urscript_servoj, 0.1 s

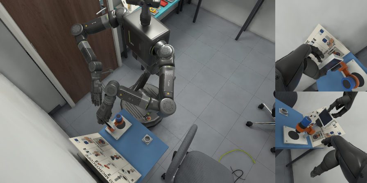R joints 77 28 -97 109 -148 37 -137, 450 66 987, 29 19 -94, 45 84 31, 96, tips 15 -12 123, 21 106 124, 4 106 125, -13 107 122, -28 104 102. L joints 73 50 -63 111 46 -97 53, 503 265 1095, -2 20 -98, -99 -13 0, 34, tips 15 -22 124, 24 -71 125, 6 -71 125, -10 -41 65, -22 -39 58. Torso joints 382. Base. Camera 590 708 2126, -29 -40 -87, -78 62 -2
servoj([1.3415, 0.4927, -1.6968, 1.8981, -2.5856, 0.6502, -2.3911]) # right
rq_move(0) # right
set_thumb([0.015, -0.012, 0.123]) # right
set_index([0.021, 0.106, 0.124]) # right
set_middle([0.004, 0.106, 0.125]) # right
set_ring([-0.013, 0.107, 0.122]) # right
set_little([-0.028, 0.104, 0.102]) # right
servoj([1.2743, 0.8661, -1.1002, 1.9371, 0.8028, -1.6935, 0.9290]) # left
rq_move(164) # left
set_thumb([0.015, -0.022, 0.124]) # left
set_index([0.024, -0.071, 0.125]) # left
set_middle([0.006, -0.071, 0.125]) # left
set_ring([-0.010, -0.041, 0.065]) # left
set_little([-0.022, -0.039, 0.058]) # left
set_torso([0.382])
set_base([0.000, 0.000, 0.0000])

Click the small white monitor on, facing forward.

servoj([1.3412, 0.4931, -1.6964, 1.8995, -2.5867, 0.6512, -2.3905]) # right
servoj([1.3404, 0.8641, -1.0510, 1.9966, 0.8763, -1.8056, 0.9369]) # left
rq_move(142) # left
set_thumb([0.015, -0.017, 0.124]) # left
set_index([0.024, -0.077, 0.125]) # left
set_middle([0.006, -0.077, 0.125]) # left
set_ring([-0.010, -0.040, 0.066]) # left
set_little([-0.022, -0.039, 0.059]) # left
set_base([0.000, 0.000, 0.0001])
